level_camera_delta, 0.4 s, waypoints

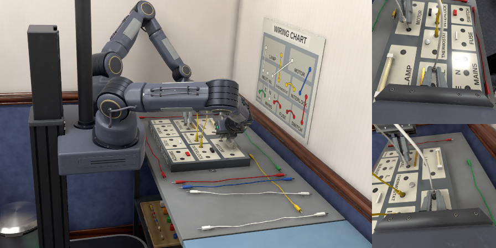R 186 681 1618, -20 64 74, 96 0 26, 11. L 47 683 1745, 17 79 -60, -96 0 -27, 10. Base. Camera 750, 2 37 93, 100 -6 0

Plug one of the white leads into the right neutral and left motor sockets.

R500505500500500500490 L500504500500500500490 B500500500
